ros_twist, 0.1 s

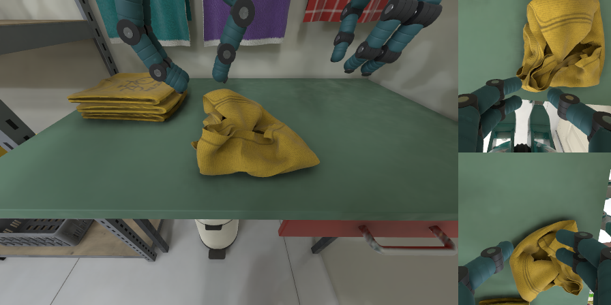R 441 -168 1003, 0 13 -99, -100 7 1, 46, tips 0 -32 145, 12 31 147, -12 31 147. L 378 33 999, 1 -11 -99, 9 -99 11, 27, tips 0 23 145, 12 -22 147, -12 -22 147. Base. Head 0 42. Camera 192 0 1046, 74 0 -67, 0 -100 0

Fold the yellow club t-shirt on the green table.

right_twist: {linear: {x: 0.000, y: 0.000, z: 0.000}, angular: {x: 0.00, y: 0.00, z: 0.00}}
right_gripper: {position: 0.047}
right_thumb: {thumb_x: 0.000, thumb_y: 0.000, thumb_z: 0.000}
right_index: {index_x: 0.000, index_y: 0.000, index_z: 0.000}
right_middle: {middle_x: 0.000, middle_y: 0.000, middle_z: 0.000}
left_twist: {linear: {x: -0.016, y: -0.012, z: -0.011}, angular: {x: 0.11, y: 0.08, z: 0.61}}
left_gripper: {position: 0.027}
left_thumb: {thumb_x: 0.000, thumb_y: 0.000, thumb_z: 0.000}
left_index: {index_x: 0.000, index_y: 0.000, index_z: 0.000}
left_middle: {middle_x: 0.000, middle_y: 0.000, middle_z: 0.000}
cmd_vel: {linear: {x: 0.000, y: 0.000}, angular: {z: 0.00}}
head: {pan: 0.00, tilt: 0.00}
